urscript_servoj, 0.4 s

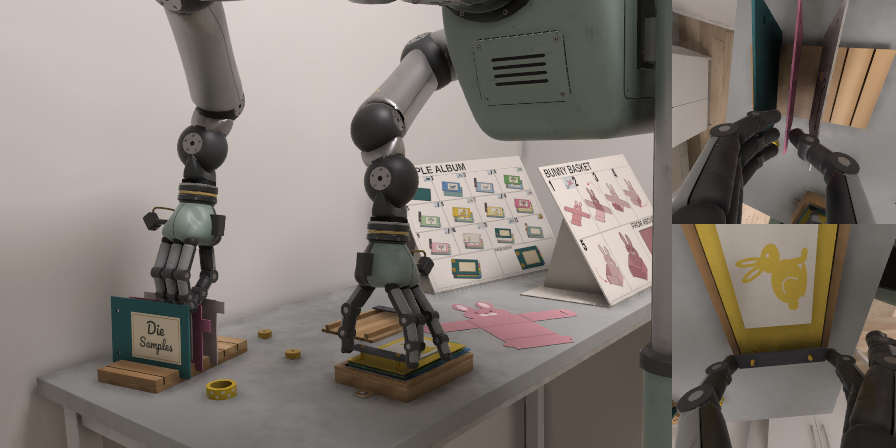R joints 82 10 -116 117 -57 -21 13, 310 37 59, -3 19 -98, -100 4 4, 99, tips 0 -61 145, 23 92 137, 0 55 149, -23 70 147. L joints 98 6 -130 71 -68 15 -106, 591 146 115, -3 24 -97, 16 -96 -24, 10, tips 0 15 145, 23 -12 146, 0 -13 146, -23 -13 146. Torso joints 817. Base. Camera -289 830 376, 64 -76 -14, -77 -64 -4
servoj([1.4240, 0.1770, -2.0256, 2.0342, -0.9882, -0.3597, 0.2257]) # right
rq_move(55) # right
set_thumb([0.000, -0.061, 0.145]) # right
set_index([0.023, 0.092, 0.137]) # right
set_middle([0.000, 0.055, 0.149]) # right
set_ring([-0.023, 0.070, 0.147]) # right
servoj([1.7110, 0.0988, -2.2772, 1.2468, -1.1843, 0.2705, -1.8435]) # left
rq_move(236) # left
set_thumb([0.000, 0.015, 0.145]) # left
set_index([0.023, -0.012, 0.146]) # left
set_middle([0.000, -0.013, 0.146]) # left
set_ring([-0.023, -0.013, 0.146]) # left
set_torso([0.817])
set_base([0.000, 0.000, 0.0000])

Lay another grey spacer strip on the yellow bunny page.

servoj([1.4104, 0.1755, -2.0337, 2.0195, -0.9783, -0.3683, 0.2101]) # right
rq_move(85) # right
set_thumb([0.000, -0.060, 0.146]) # right
set_middle([0.000, 0.050, 0.149]) # right
set_middle([0.000, -0.012, 0.146]) # left
set_base([0.000, 0.000, 0.0001])
